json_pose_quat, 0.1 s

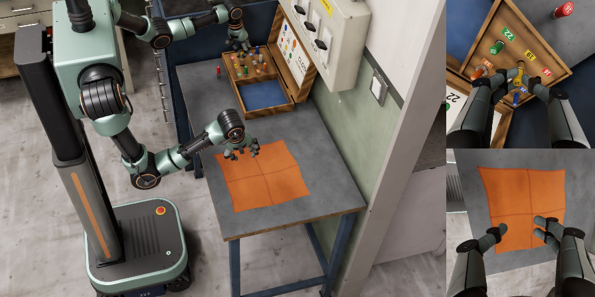R 479 -198 944, 23 21 -95, 97 0 23, 43, tips 0 -31 145, 12 29 146, -12 29 146. L 626 393 904, 15 3 -99, -64 77 -7, 3, tips 0 9 145, 12 -11 147, -12 -11 147. Base. Camera 194 -1259 2267, 13 64 -76, 97 -23 -3
{"right": {"position": [0.479, -0.198, 0.944], "rotation": [0.009, 0.688, 0.708, 0.156], "gripper": 0.043, "thumb": [0.000, -0.031, 0.145], "index": [0.012, 0.029, 0.146], "middle": [-0.012, 0.029, 0.146]}, "left": {"position": [0.626, 0.393, 0.904], "rotation": [0.073, -0.342, 0.937, -0.013], "gripper": 0.003, "thumb": [0.000, 0.009, 0.145], "index": [0.012, -0.011, 0.147], "middle": [-0.012, -0.011, 0.147]}, "base": [0.000, 0.000, 0.000]}

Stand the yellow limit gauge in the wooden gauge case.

{"right": {"gripper": 0.044, "index": [0.012, 0.030, 0.146], "middle": [-0.012, 0.030, 0.146]}, "left": {"position": [0.626, 0.395, 0.900], "rotation": [0.074, -0.343, 0.936, -0.017], "gripper": 0.000, "thumb": [0.000, -0.001, 0.140], "index": [0.012, -0.003, 0.144], "middle": [-0.012, -0.002, 0.143]}, "base": [0.000, 0.000, 0.001]}
